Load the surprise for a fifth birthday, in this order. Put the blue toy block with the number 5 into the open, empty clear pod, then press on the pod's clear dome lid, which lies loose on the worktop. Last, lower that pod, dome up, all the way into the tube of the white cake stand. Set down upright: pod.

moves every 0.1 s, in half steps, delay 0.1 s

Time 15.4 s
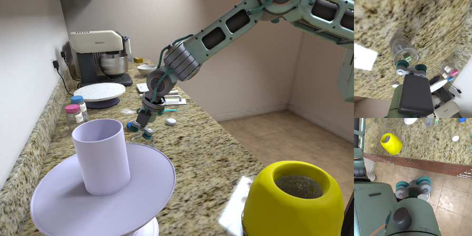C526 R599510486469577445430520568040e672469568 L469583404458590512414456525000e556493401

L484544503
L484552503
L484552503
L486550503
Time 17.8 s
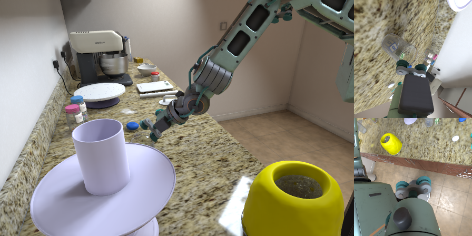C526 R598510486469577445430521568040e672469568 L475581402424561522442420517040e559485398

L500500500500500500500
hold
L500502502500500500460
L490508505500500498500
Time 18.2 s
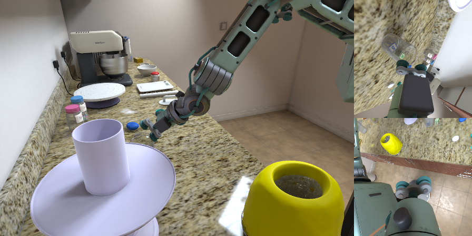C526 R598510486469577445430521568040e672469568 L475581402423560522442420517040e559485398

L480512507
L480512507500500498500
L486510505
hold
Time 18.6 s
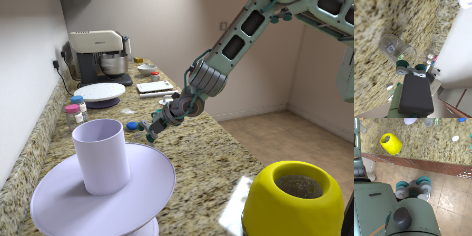C526 R598510486469577445430521568040e672469568 L472582403425562522440422517000e558487399

L496504500
L496488500
L498468498
L502456498e514472503
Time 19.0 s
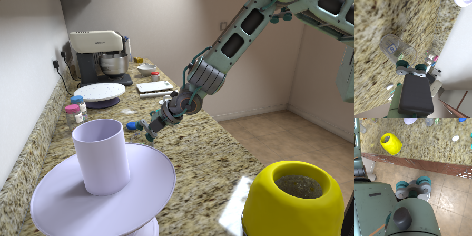C526 R598510486469577445430521568040e672469568 L472580403426563522439423517000e559485399

L504458500e514474505
L504474502
hold
hold
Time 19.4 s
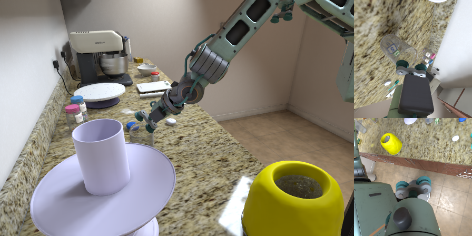C526 R599510486469577445430521568040e672469568 L473574403426563522439422517000e561481400

hold
hold
hold
L502498500
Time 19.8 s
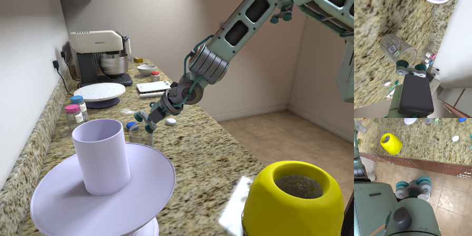C526 R598510486469577445430521568040e672469568 L472574403426563522439422517000e561481400

L500498500
hold
hold
hold
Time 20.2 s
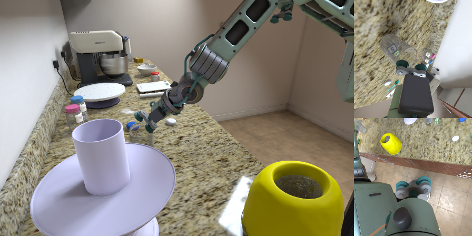C526 R598510486469577445430521568040e672469568 L472574403426563522439423517000e561481400

hold
L500474500
L500444496
L499416490500502504500
L499398484
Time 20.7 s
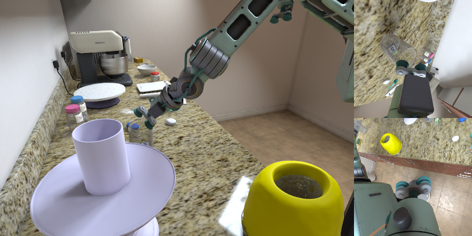C526 R598510486469577445430521568040e672469568 L472566403426563522439423518000e565475398

L498392476
L496390468502502504500e542450475
L493394456e538458469
L493400448e534466464
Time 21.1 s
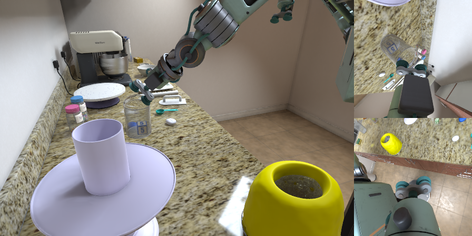C526 R599510486469577445430521568040e672469568 L472546398426564522439423519000e572466395

L492404440502502504500e529472456
L494408434
L493414426500502504500
L491420420
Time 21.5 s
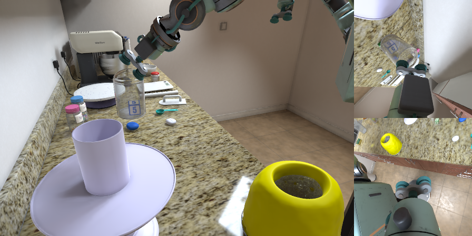C526 R598510486469577445430521568040e672469568 L471523384427564524439423519000e580459384

L490428412502502504500
L490436408
L489446400502502506500
L489456397
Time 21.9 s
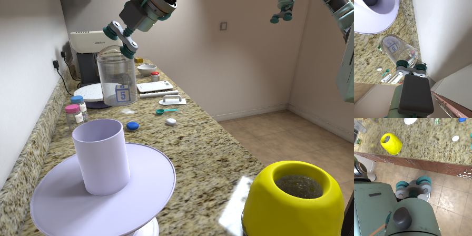C526 R598510486469577445430521568040e672469568 L470510368428565524439424520000e581460373

L489474397
L489490400500502504500
L491510424
L493520450
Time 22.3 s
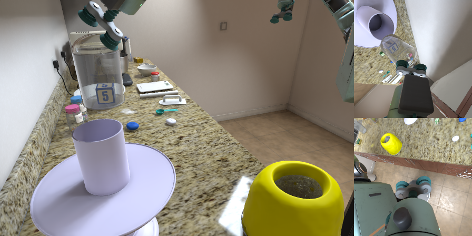C526 R598510486469577445430521568040e672469568 L468504344428565525439424522000e579471355

L497516478
hold
hold
L500498502
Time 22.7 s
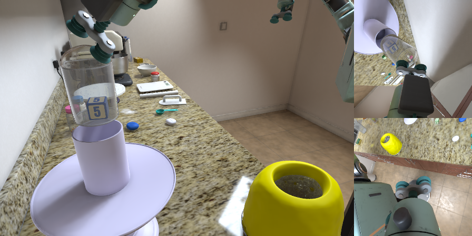C526 R598510486469577445430521568040e672469568 L467507339428565525439424522000e578473353

hold
hold
L496502498
L496502498
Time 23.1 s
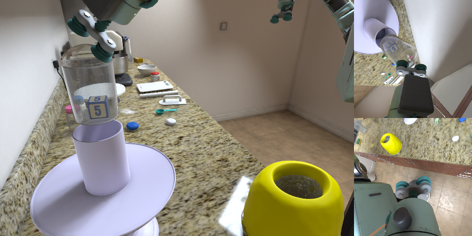C526 R598510486469577445430521568040e672469568 L467507339428565525439424522000e578473354

hold
hold
hold
L496504498502500504500
L496510496502500502500
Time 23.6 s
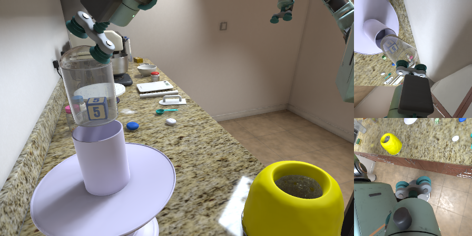C526 R598510486469577445430521568040e672469568 L467507339428565525439424522000e578473353

L494514494502500500500
L494514496500500500500
L496514498
L498510500
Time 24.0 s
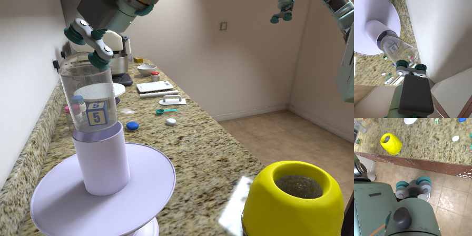C526 R598510486469577445430521568040e672469568 L466510338430567525437426522000e576476353

L500510500502500504500
L500512500
L498516498
L498518498
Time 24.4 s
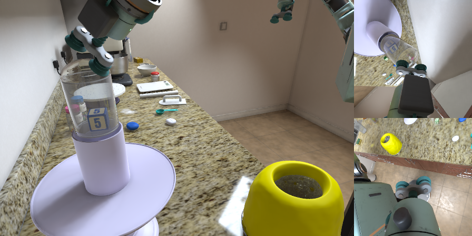C526 R598510486469577445430521568040e672469568 L466512338430567525437426522000e576476353

hold
hold
hold
hold
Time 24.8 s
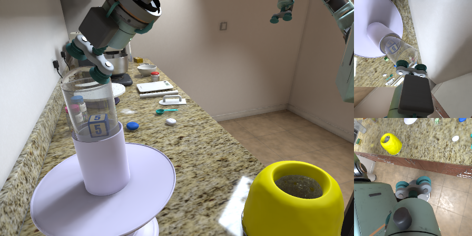C526 R598510486469577445430521568040e672469568 L466515338430567525437426522000e575477353

hold
L500500500
L500498502
hold
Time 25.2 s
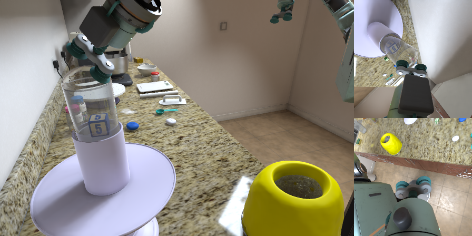C526 R598510486469577445430521568040e672469568 L466514338430567525437426522000e575476353

hold
hold
hold
L498522500
L498544500
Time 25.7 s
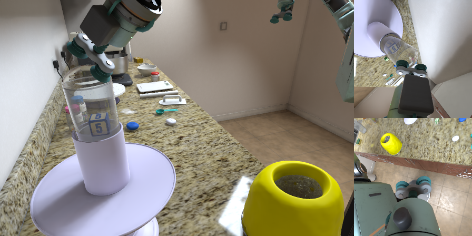C526 R598510486469577445430521568040e672469568 L466514338430567525437426522000e575476353

L498558500
L498558500e488514503
L498558502
L498556502
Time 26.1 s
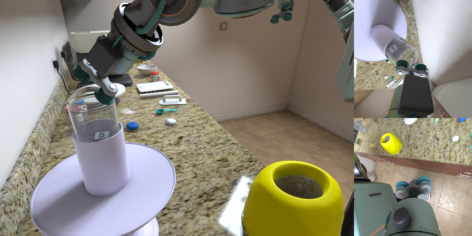C526 R598510486469577445430521568040e672469568 L466527338430567525437426522000e573479354

L498540502
L498524502
L498516502
L498514502
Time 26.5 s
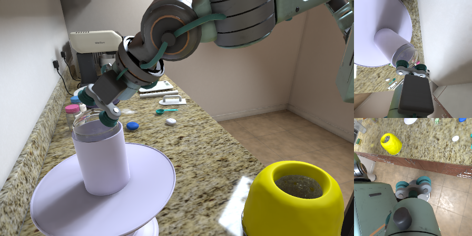C526 R598510486469577445430521568040e672469568 L466534338430567525437426522000e572481354

hold
hold
hold
L496502500502500504530
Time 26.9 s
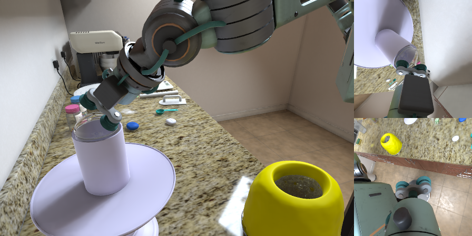C526 R599510486469577445430521568040e672469568 L466535339430567525437426522000e571481354

hold
hold
hold
hold
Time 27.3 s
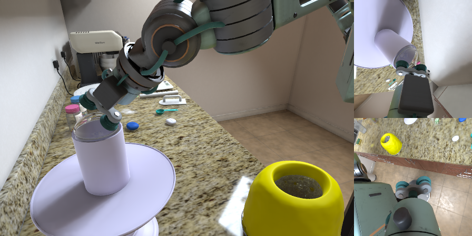C526 R598510486469577445430521568040e672469568 L465536339429566525437425522040e571482354

L502500500
hold
hold
L508492497
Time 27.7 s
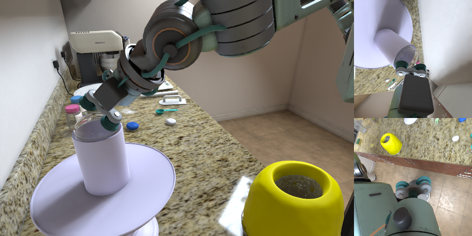C526 R598510486469577445430521568040e672469568 L465536339429566525438425521040e571481354

L524480492
L541466485500500502500
L559452480502500506500
L565444478503500508500
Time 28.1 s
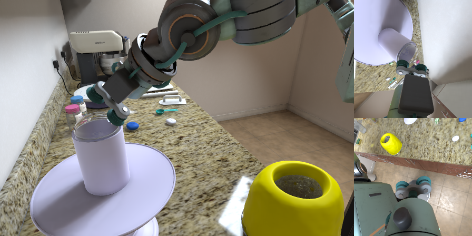C526 R598510486469577445430521568040e672469568 L471531336428565525439424521040e575476353

L565444478503500508500
L553456480502500506500e542462497
L537468485502502504500e522474507
L522482493e509486509
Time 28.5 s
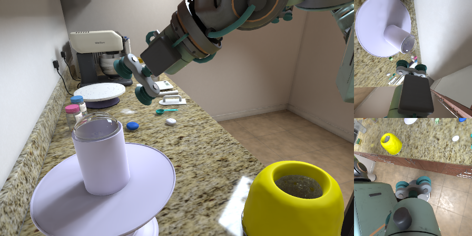C526 R599510486469577445430521568040e672469568 L485520332424560527443420520040e587465353

L508492497e502494504
L502498500500500500500
hold
hold
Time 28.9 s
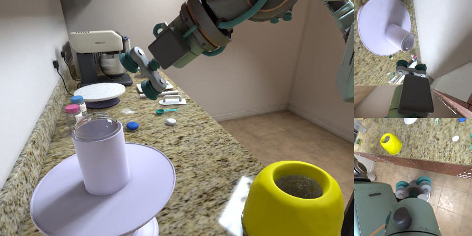C526 R598510486469577445430521568040e672469568 L486519331424560527444420520040e588464353

hold
hold
hold
hold
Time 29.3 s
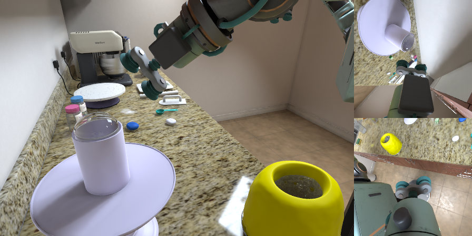C526 R598510486469577445430521568040e672469568 L486519332424560527444420520040e588464353

hold
hold
hold
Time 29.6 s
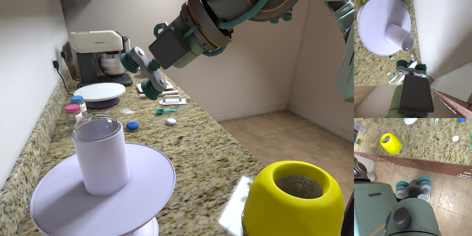C526 R598510486469577445430521568040e672469568 L486519331424560527444420520040e588464353

L500500500
done
